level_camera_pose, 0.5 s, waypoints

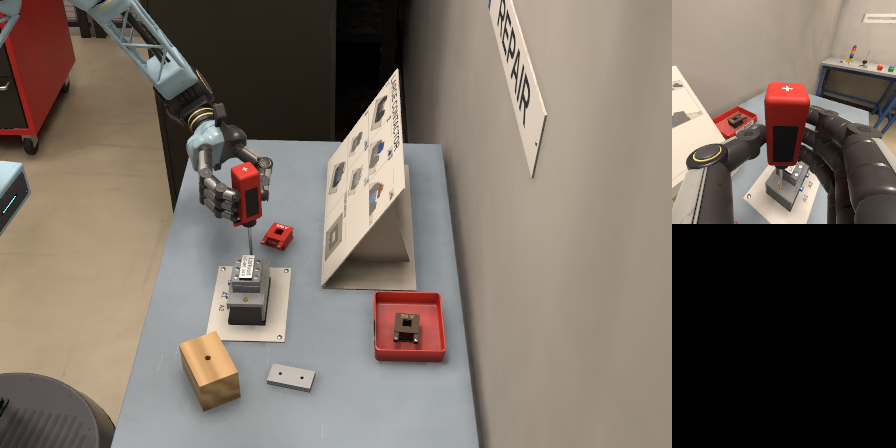R -156 959 1177, 47 27 -84, -87 0 -49, 36, tips 0 -31 175, 30 28 178, 0 28 178, -30 28 179. Base. Camera 1186, 1 66 75, 100 -1 0
R461740544547527416413500451036t500500500i500500500m500500500r500500500 B500500500

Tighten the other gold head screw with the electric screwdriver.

R460739544547527416413499451021t500520493i500488497m500487496r500485496
